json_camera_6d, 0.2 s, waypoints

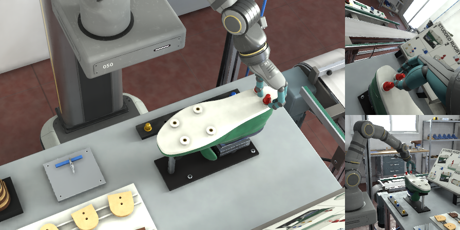R 214 -39 1296, -6 58 81, 73 58 -35, 22, tips 13 22 104, 20 57 106, 5 57 105. Base. Camera 1223, 5 -58 -81
{"arm": {"position": [0.214, -0.039, 1.296], "rotation": [0.679, -0.573, 0.459, 0.731, 0.583, -0.355], "gripper": 0.022, "thumb": [0.013, 0.022, 0.104], "index": [0.020, 0.057, 0.106], "middle": [0.005, 0.057, 0.105]}, "base": [0.000, 0.000, 0.000]}

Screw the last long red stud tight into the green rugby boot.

{"arm": {"position": [0.214, -0.039, 1.294], "rotation": [0.281, -0.771, 0.572, 0.958, 0.261, -0.119], "gripper": 0.023, "thumb": [0.012, 0.021, 0.105], "index": [0.020, 0.057, 0.106], "middle": [0.005, 0.056, 0.105]}, "base": [0.000, 0.000, 0.000]}
